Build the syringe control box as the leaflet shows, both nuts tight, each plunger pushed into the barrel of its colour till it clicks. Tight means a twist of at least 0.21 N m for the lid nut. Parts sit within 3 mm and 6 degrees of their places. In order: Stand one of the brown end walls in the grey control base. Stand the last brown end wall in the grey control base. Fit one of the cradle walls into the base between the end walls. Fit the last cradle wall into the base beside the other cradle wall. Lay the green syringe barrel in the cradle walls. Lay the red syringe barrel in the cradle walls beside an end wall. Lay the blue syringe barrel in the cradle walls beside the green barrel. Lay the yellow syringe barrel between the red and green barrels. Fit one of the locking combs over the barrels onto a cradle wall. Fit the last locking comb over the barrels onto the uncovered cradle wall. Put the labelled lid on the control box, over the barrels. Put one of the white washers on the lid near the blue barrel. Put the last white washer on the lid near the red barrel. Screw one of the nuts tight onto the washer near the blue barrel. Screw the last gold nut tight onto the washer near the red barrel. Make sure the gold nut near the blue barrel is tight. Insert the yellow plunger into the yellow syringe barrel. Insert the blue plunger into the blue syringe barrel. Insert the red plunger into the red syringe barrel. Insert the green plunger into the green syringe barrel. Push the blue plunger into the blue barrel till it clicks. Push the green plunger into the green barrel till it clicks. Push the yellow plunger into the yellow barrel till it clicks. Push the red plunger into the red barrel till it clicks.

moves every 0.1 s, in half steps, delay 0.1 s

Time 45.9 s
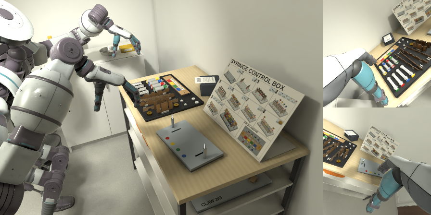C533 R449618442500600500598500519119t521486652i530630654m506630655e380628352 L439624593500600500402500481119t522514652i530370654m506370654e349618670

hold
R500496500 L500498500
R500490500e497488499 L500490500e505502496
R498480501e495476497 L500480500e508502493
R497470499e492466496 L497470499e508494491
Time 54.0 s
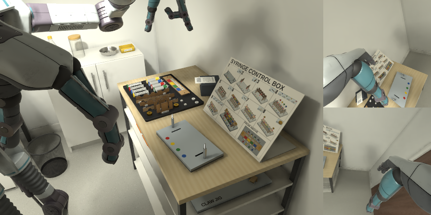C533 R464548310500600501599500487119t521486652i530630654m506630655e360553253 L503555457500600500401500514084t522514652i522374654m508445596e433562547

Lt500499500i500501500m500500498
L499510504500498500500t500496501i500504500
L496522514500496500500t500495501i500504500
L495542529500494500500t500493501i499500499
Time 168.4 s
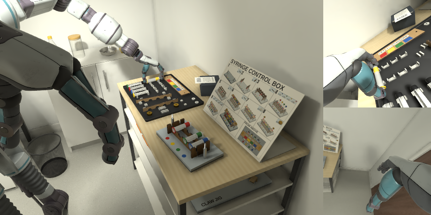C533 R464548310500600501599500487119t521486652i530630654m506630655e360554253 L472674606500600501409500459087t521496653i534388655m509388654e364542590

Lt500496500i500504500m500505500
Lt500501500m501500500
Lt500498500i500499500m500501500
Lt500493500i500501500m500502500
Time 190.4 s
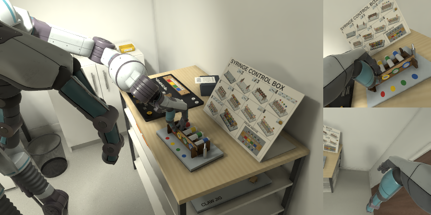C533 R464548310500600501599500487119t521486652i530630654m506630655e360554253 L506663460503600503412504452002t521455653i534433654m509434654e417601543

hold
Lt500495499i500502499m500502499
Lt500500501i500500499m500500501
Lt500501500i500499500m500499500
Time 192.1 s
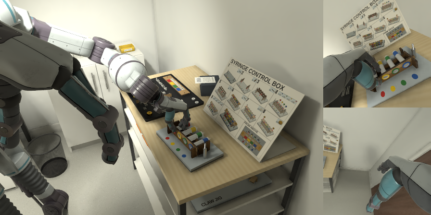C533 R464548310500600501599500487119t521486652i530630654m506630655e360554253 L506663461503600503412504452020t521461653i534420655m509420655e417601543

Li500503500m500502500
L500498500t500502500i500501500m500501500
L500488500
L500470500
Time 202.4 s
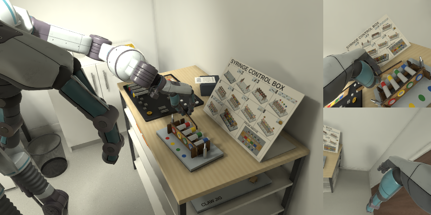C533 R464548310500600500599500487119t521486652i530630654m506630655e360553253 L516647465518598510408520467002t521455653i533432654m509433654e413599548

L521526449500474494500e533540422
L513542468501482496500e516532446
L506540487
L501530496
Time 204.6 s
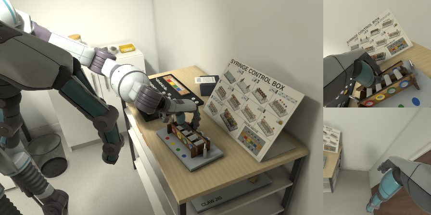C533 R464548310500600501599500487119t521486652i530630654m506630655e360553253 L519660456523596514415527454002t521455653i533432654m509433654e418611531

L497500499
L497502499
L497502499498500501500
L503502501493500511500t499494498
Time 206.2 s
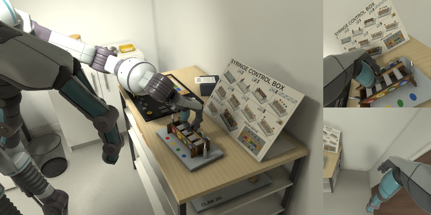C533 R464548310500600501599500487119t521486652i530630654m506630655e360553253 L520661456502600502412503452002t521455653i533432654m509433654e420609531

L500506500
L500508500
L500506500
L500504500
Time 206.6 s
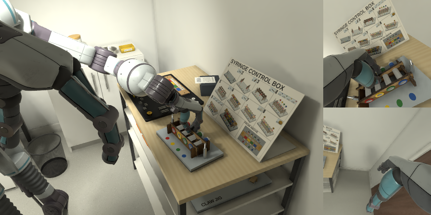C533 R464548310500600501599500487119t521486652i530630654m506630655e360553253 L520663456503600502412503452002t521455653i533432654m509433654e420609531

hold
hold
hold
L500502500
L500504500
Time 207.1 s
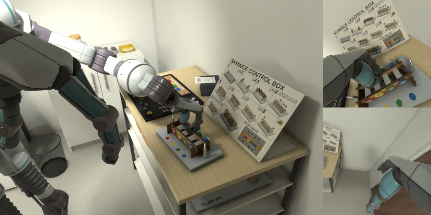C533 R464548310500600501599500487119t521486652i530630654m506630655e359553253 L520663456503600502412503452002t521455653i533432654m509433654e420609531

hold
hold
Lt500495498i500502499m500502499
Lt500498500i500501500m500501500
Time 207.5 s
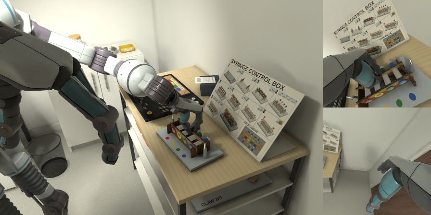C533 R464548310500600501599500487119t521486652i530630654m506630655e359553253 L520663456503600502412503452002t521455653i533432654m509433654e420610531

Lt500501500i500499500m500499500
hold
Lt500501500i500499500m500499500
Li500498500m500498500
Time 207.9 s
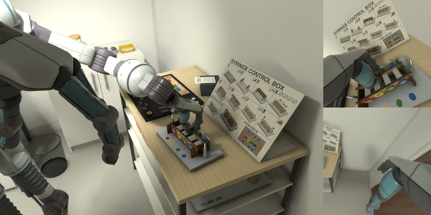C533 R464548310500600501599500487119t521486652i530630654m506630655e360553253 L520663456503600502412503452004t521457653i533432654m509432653e420610531

Lt500503500i500496500m500496500
Lt500504500i500494500m500494501
Lt500503500i500494500m500494501
Lt500500499
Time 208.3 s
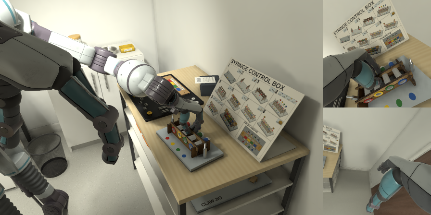C533 R464548310500600501599500487119t521486652i530630654m506630655e360553253 L520663456503600502412503452012t521460653i533427654m509429653e420610531

Lt500499500i500500501
Li500502500m500498501
Li500502500
hold
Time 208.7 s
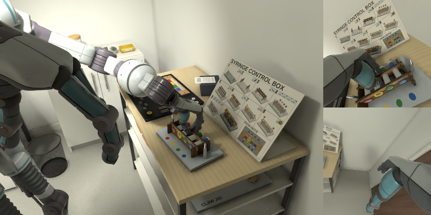C533 R464548310500600501599500487119t521486652i530630654m506630655e360553253 L520663456503600502412503452013t521460653i533426654m509426654e420610531

Lm500499501
Lm500500501
hold
hold
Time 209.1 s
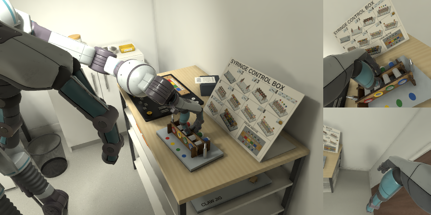C533 R464548310500600501599500487119t521486652i530630654m506630655e360553253 L520663456503600502412503452013t521460653i533427654m509426654e420610531

Lm501500500
hold
Lm501501500
hold
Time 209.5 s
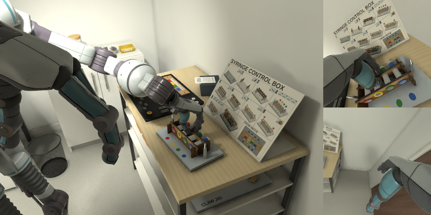C533 R464548310500600501599500487119t521486652i530630654m506630655e360553253 L520663456503600502412503452012t521460653i533427654m510427654e420610531

Lm500501500
Lm499500500
hold
L500492500t500504500i500495500m499493500
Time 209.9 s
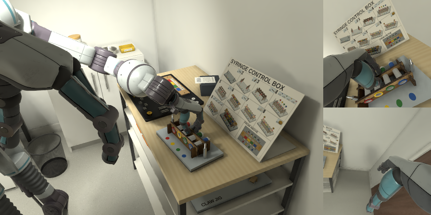C533 R464548310500600501599500487119t521486652i530630654m506630655e360553253 L520663456503600502412503452012t521460653i533427654m510427654e420610531

L498480501t501507500i500491500m499487500
L500462500t501510500i500488500m500486500
L501450502t501511501i501488501m500488501
L499440521t500512501i501488501m500490501
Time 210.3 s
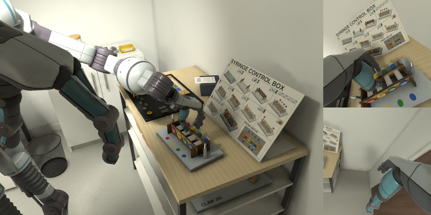C533 R464548310500600501599500487119t521486652i530630654m506630655e360553253 L520658456503600502412503452032t521468653i533417654m509414654e420609531

L494438546t500512500i500488500m500490500e495466544
L491460576t500511500i500490500m500491500e479464564
L489488601499502503500e460466576
L487506614i500497500e447468581
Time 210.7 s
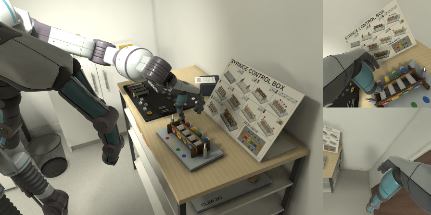C533 R464549310500600501599500487119t521486652i530630654m506630655e360553253 L519648468503600502412503452059t521481654i534402655m509402654e419603539

L488506616498502501500e442464580
L488506616500502500500e441462576
L485508614500502500500e442458572
L487506614500502500500e442454567
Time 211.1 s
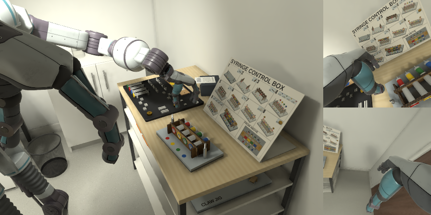C533 R464548310500600501599500487119t521486652i530630654m506630655e359553253 L516649492502600502411503454063t521484654i534401655m509401654e407595556

L487504614498502501500e445452562
L487506614498502501500e445450558
L488508616498502501500
L488506616500502500500
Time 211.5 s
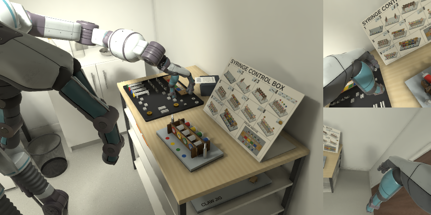C533 R464549310500600501599500487119t521486652i530630654m506630655e359553253 L513651516502600501411502455063t521484654i534401655m509401654e395585569

L487508614500502500500
L487506614500502500500
L488506616498502501500
L487506614498502501500
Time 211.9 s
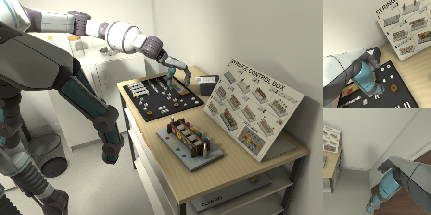C533 R464548310500600501599500487119t521486652i530630654m506630655e359553253 L511652540501600501410502457063t522484654i534401655m509401654e385575578

L487506614500502500500
L487506614500502500500
L488506616500502500500
L489506613500502500500
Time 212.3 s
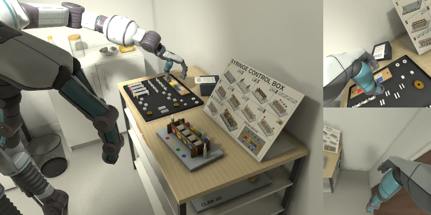C533 R464548310500600501599500487119t521486652i530630654m506630655e359553253 L508653564501600500409501458063t522484654i534401655m509401654e378565584

L489508607
L490522583500502500500e496482506
L493536555
L498538526
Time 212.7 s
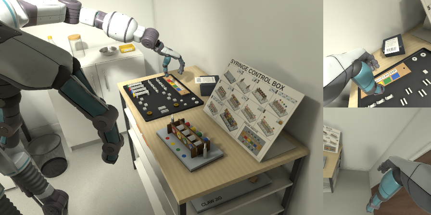C533 R464548310500600501599500487119t521486652i530630654m506630655e360553253 L505656584500600500408500460063t522484654i534401655m509401654e374559586

L501530508
L501516502
L499510498
hold
